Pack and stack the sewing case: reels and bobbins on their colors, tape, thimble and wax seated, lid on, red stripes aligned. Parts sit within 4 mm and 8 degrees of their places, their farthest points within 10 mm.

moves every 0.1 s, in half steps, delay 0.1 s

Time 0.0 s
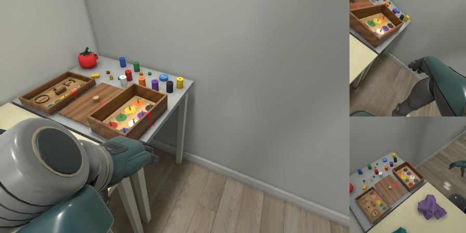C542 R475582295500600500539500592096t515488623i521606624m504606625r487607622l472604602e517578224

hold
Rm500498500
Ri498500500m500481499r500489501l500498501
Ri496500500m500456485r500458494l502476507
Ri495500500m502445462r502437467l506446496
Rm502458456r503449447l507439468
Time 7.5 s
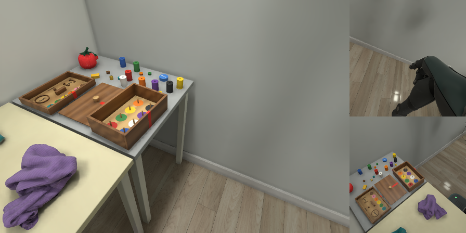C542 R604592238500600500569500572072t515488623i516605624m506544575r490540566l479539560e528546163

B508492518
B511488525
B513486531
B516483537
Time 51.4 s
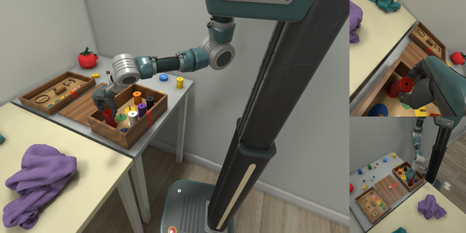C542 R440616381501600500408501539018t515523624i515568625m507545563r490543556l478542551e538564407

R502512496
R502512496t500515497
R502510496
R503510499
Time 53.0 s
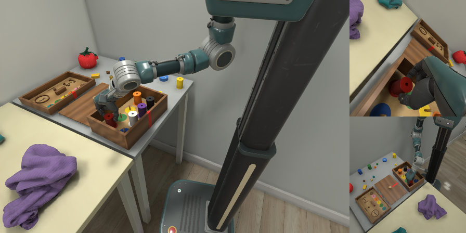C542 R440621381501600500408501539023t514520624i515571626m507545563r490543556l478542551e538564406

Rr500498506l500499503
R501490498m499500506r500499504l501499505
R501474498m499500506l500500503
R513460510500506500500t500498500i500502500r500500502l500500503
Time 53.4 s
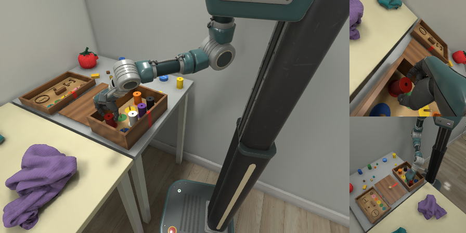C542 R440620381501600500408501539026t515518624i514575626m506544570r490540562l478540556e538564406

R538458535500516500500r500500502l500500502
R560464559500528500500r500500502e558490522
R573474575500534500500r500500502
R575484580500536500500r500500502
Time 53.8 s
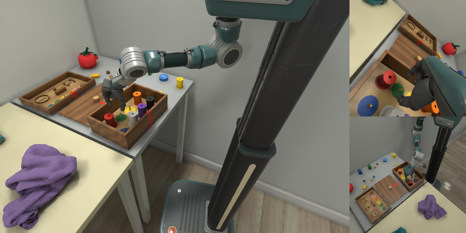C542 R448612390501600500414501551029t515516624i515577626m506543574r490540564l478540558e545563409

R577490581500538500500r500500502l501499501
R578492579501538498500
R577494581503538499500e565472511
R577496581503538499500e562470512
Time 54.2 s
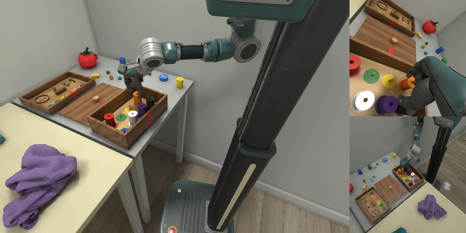C542 R464609407501600499430501572029t515516624i515577626m506543574r490540566l479539559e560559411

R576498583500538500500
R577500581500538500500
R575502580501538498500
R575504580501538498500e547472502
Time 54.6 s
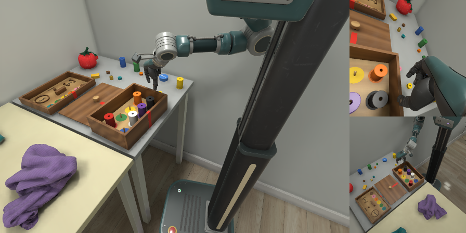C542 R480609425501600499453501588029t515516624i515577626m506543574r490540566l479539559e572553413

R575506580501536498500e542470504
R577510581503536499500e539472501
R575512580503538499500e534476497
R573514580500538500500
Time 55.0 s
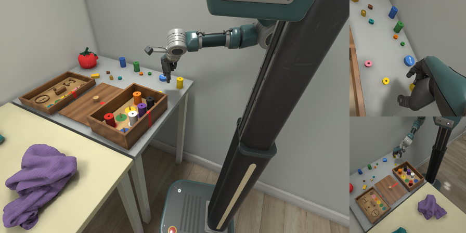C542 R495611442501600499477501597029t515516624i515577626m506543574r490540566l479539559e581547413

R572518577500536500500
R561524566501530498500
R544530546501522498500
R524528525501514498500
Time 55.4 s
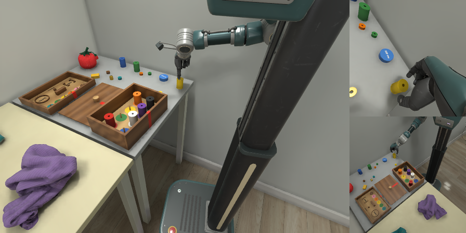C542 R509615457501600498501502600029t515516624i515577626m506543574r490540566l479539559e586543411

R509516510
hold
hold
hold
hold
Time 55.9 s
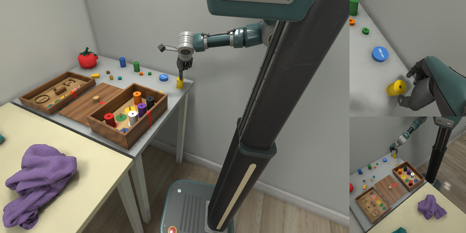C542 R511618460502600499505501600029t515516624i515577626m506543574r490540566l479539559e585544411

hold
R494500498
Re501498509
hold
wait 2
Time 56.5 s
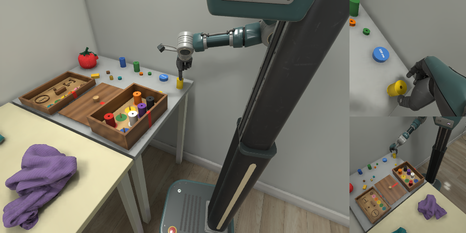C542 R511618460502600499505501600029t515516624i515577626m506543574r490540566l479539559e585544412

R500514496
R500528496502500501500t500503500i500496500
R499532497t500505500i500494500
R496524498i500494500
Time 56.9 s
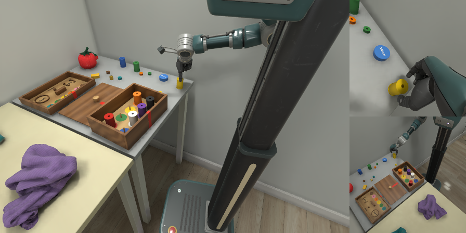C542 R511621459502600499505501600029t515517624i515577626m506543574r490540566l479539559e584545411

R498518499t500505500i500494500
R499512497t500504500i500494500
R499506497t500504500i500494500
R499502497t500502499i500496499
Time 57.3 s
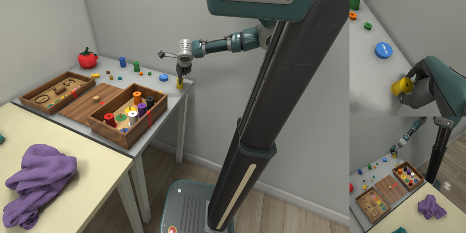C542 R511625459501600500505500600020t515522625i515570626m506543574r490540566l479539559e583546410

Rt501507499i501491498m500500499r500500499l500500499
Rt501513497i502487496m500500497r500500497l500500497
Rt501515497i502486496l501500497
Rt501516496i502485496m500500497r500500497
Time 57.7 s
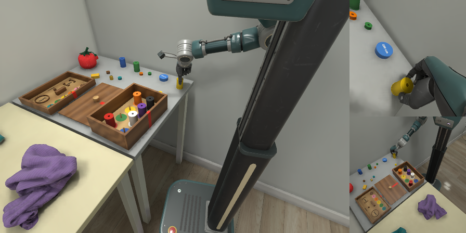C542 R510625459501600500505500600019t515522624i515568625m506543573r490540565l479539558e583547410

R499492497t501515497m500500497r500500497l501501497
R499476497m500500497
R490454492500498500500m500500497r500500497e511488511
R477438478500494500500m500500497r500500497l500500498e508490512
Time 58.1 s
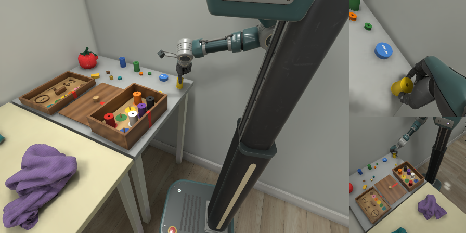C542 R510623459501600499505500600018t515523624i515568625m506544569r490540561l479540555e583546410

R458432461500490500500e497500507
R440438445500488500500m500500497r500501498l500500498e484514502
R431448437500486500500e470522500
R427458431500486500500e461528499
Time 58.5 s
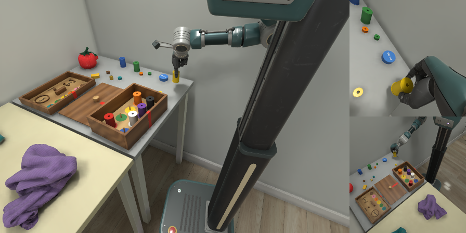C542 R503611452501600500499500600018t515523624i515568625m506544565r490540558l479540553e583546411

R425466430500484500500m500501498r499501499l500501499
R424474428498484499500
R424478428498484499500
R424484428500484500500r500501499l500501499
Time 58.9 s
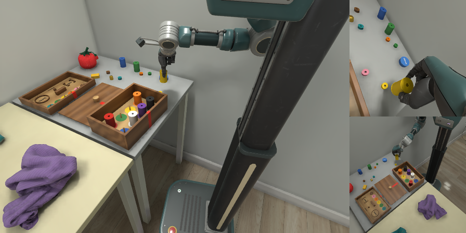C542 R488603438501600500488501599018t515523624i515568625m506544563r490541557l479541551e574553409

R422490427500484500500e435532489
R423496425500484500500e432530487
R422504427500484500500
R424512428499484502500e431522495
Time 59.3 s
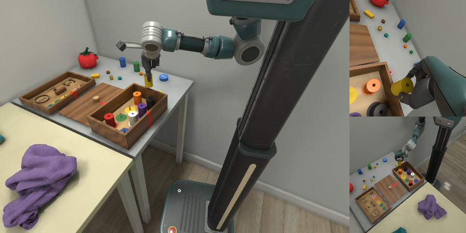C542 R472601423501600500477500597018t515523624i515568625m506545562r490542556l478542551e560560406

R427524429499484502500e433516509
R435538437500486500500e439512507
R452548452498490499500e452506513
R475548472497494501500e473502517
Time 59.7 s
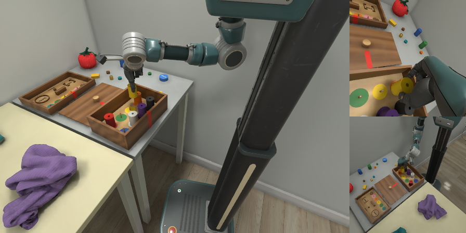C542 R457606409501600501466500594018t515523624i515568625m506545562r490542556l478542551e546564405

R493538491e492500514
hold
hold
hold
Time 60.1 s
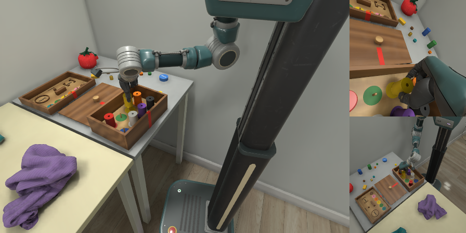C542 R454614405501600500464501593018t515523624i515568625m506545562r490542556l478542551e542564407

hold
hold
R503500499
R504500500
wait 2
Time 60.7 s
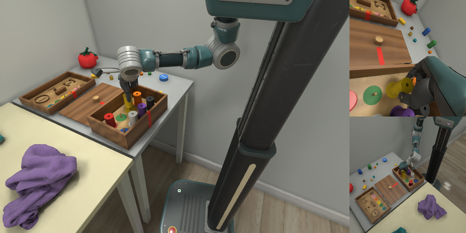C542 R454614406501600499464501593018t515523624i515568625m506545562r490542556l478542551e542564407

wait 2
R500502500
R500504500
R500508500
R501510498
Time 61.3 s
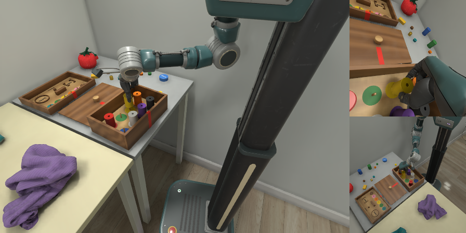C542 R454614406501600499464501593018t515523624i515568625m506545562r490542556l478542551e543564408

R501510498
R501510498
R501512498
R501512498
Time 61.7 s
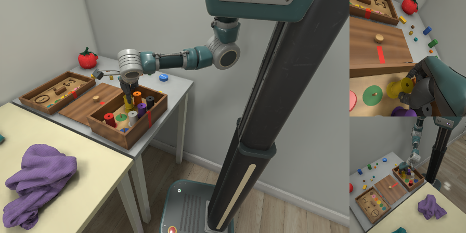C542 R454616406501600499464501593018t515523624i515568625m506545562r490542556l478542551e543564407

R502510496
R502510496
R501512498
R501510498
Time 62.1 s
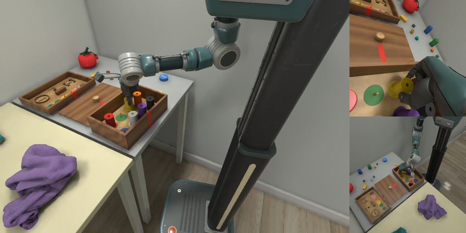C542 R454619406501600499464501593018t515523624i515568625m506545562r490542556l478542551e543564407

R501504498
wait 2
R503500499t500510498i501491498
R501502498t500502500i500498500
Rt500499500i500501500
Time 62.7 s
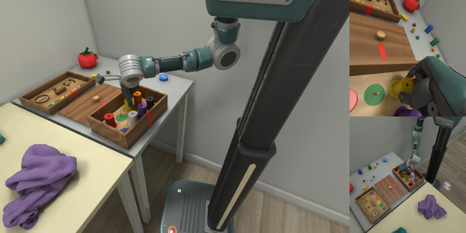C542 R454620406501600499464501593019t515523624i515568625m506545562r490542556l478542551e542564407

Rt500498500i500501500
Rt500498500i500502500
Rt500498500i500502500
Rt500496500i500505500m500499503r500499502l500499501
Rt500498500m500499507r500497503l501498505
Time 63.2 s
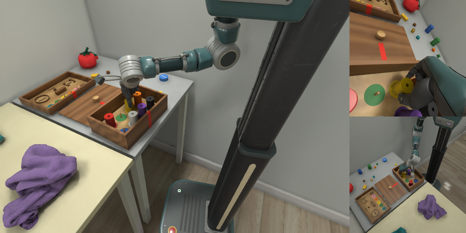C542 R454621406501600499464501593023t515520624i515571626m506545562r490542556l478542551e542564407

R503486499m500498507r500499506l500499504
R502468501m500500506r500499504l501498504
R501454518500502500500t500498500i500503500m500500505r500500503l500499504
R499448540500506500500m500501504r500500502l501499504
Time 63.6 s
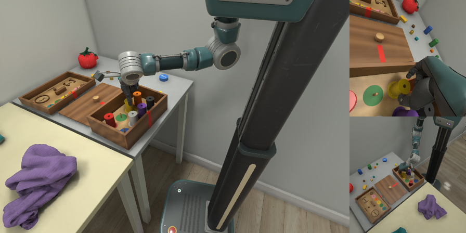C542 R454617406501600499464501593026t515518624i515575626m506543570r490540562l478539556e543564407

R497456570500512500500r500500502e494492536
R494472593500516500500r500500502
R494484604501516498500m500500501r500500502l500500501
R494490605501516498500r500500502
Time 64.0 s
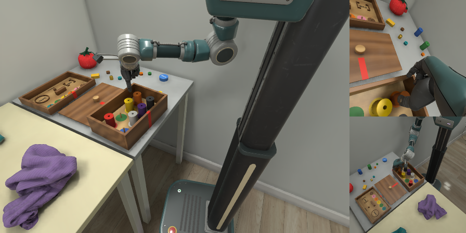C542 R453609422501600499472501596030t515516624i515578626m506544574r490540564l479539559e542563413

R494492604502516501500e487488542
R494496604502516501500
R496498604502516501500
R496500604500516500500
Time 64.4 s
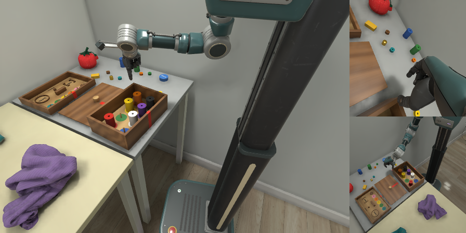C542 R451608444501600499483501599030t515516624i515578626m506543574r490540566l479539559e539560421

R494500604500516500500
R494502605502518501500e471484538
R494506604502518501500
R496506604502516501500
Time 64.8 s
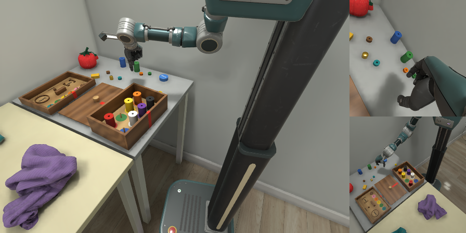C542 R449609467501600499496501600030t515516624i515578626m506543574r490540566l479539559e534558428

R497510602502516501500
R494512604502516501500
R494518599500516500500
R496520594502514501500
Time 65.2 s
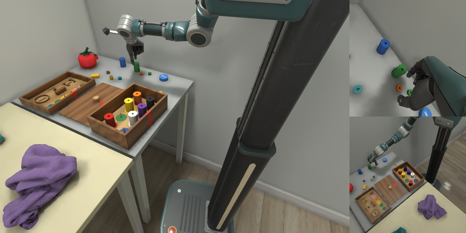C542 R448612489501600499507501600030t515516624i515578626m506543574r490540566l479539559e525554434

R499526571502512501500
R500530543503508499500
R501522518
R501508503
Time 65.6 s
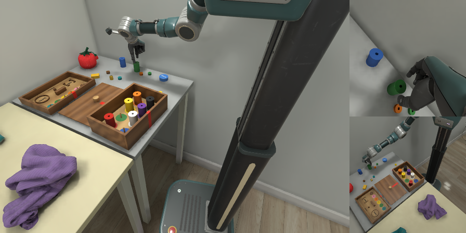C542 R447618502502600499515500599030t515516624i515578626m506543574r490540566l479539559e516551438

hold
hold
R502512496
R502526496t500503500i500497500
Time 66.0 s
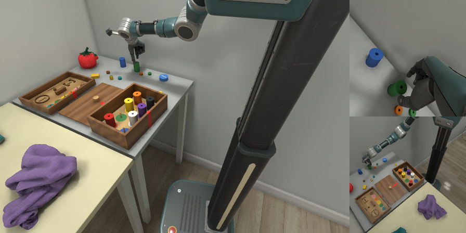C542 R447618502502600500514500599030t515516624i515578626m506543574r490540566l479539559e515550438

R502530496t500505500i500494500
R503526497
R502518496t500505500i500494500
R502510496t500504500i500494500
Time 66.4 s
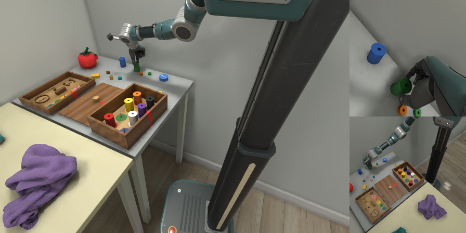C542 R447625502502600500514500599023t515520625i515573626m506543574r490540566l479539559e513550437

Rt500504500i500494500
R503500497t501502499i501497499
Rt501507498i501492498m500500498r500500499l500500499
Rt501513497i502487497m500500497r500500497l501500497
R501496498t501515497i502486497m500500497
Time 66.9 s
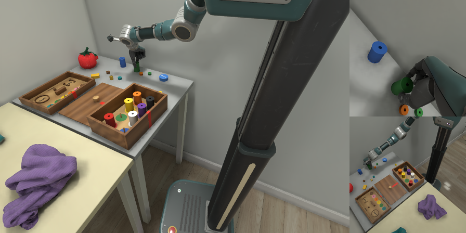C542 R447626502502600500514500599020t515522624i515569625m506543574r490540566l479539559e512550436

R502480496m500500497r500500497l501501497
R502462490t501513497i501489497m500500497r500500497l501501497e520498510
R502444464499496502500t500508499i500493499m500500497
R501438434499492502500t500507499m500500497r500500497l500500498
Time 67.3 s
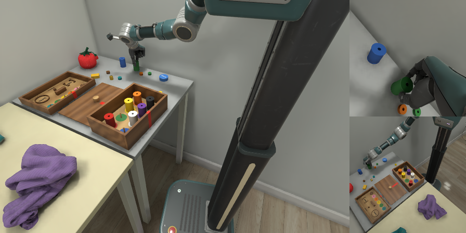C542 R447622501502600500515500599018t515523624i516569625m506544570r490540562l479540556e514551437

R500442409500488500500t501508499i501491498m500500497r500501497l500500498
R499452396500486500500t501510498i501489497m500500497l500500498
R498462389500486500500t501511498i501488497m500500497r500501498l500501498
R501468388500488500500t501513497i502488497
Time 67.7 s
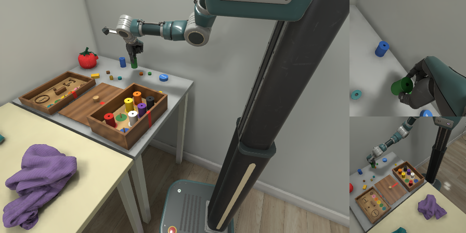C542 R447611485501600500507500600019t515523624i515569625m506544566r490541558l479540553e525555434

R501470388498488499500t501515497i502486497m500501498r499501499e524514473
R499474387498486499500r499501499l500501499
R499478387500486500500
R499480385500486500500i502486496r500501499
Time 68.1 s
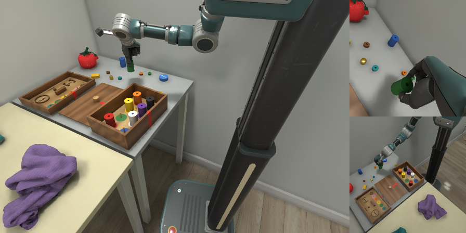C542 R447605462501600500498500600018t515523624i515569626m506544563r490542557l479541552e531558427

R499482385500486500500
R499486387500486500500e505512467
R499490385498486499500e502512468
R499492385498486499500
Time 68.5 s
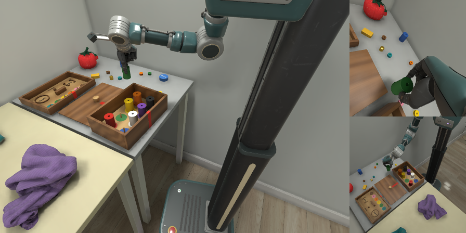C542 R447601439501600500488500599018t515523624i515568625m506545563r490542556l478542551e533561419

R499494385500486500500
R499498385500484500500
R501506386500484500500e496508457
R501514388500486500500e494508456
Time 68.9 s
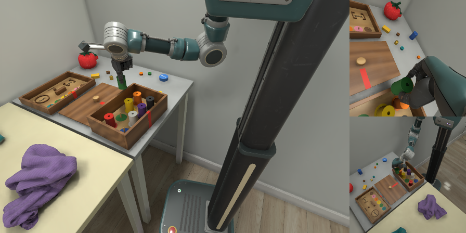C542 R447600416501600500477500597018t515523624i515568625m506545563r490542556l478542551e533564410

R500532399500488500500e496506457
R502548416498490499500e498504462
R503556451e503502477
R501552481500498500500t501513497i502488497r500501499e504502491
